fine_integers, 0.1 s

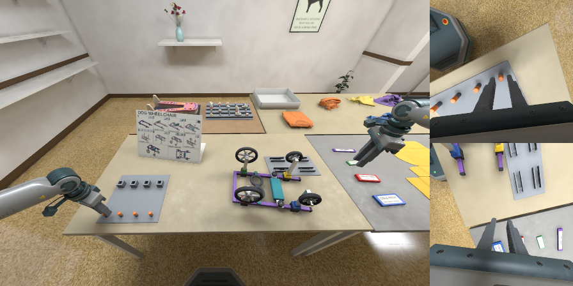R 552 -651 210, 0 0 -100, 93 -37 0, 27. L 403 503 32, 0 0 -100, 29 96 0, 30. Base. Head 0 43. Camera 137 -1 710, 73 0 -68, 0 -100 0
55238,-65097,21030,-26000,-17609,10,2740,40304,50314,3244,4681,31039,19,3000,0,0,0,-17,7466

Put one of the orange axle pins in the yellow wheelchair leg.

55238,-65099,21034,-25996,-17605,5,2740,40303,50297,3278,4682,31039,18,0,-2,3,2,-13,7466
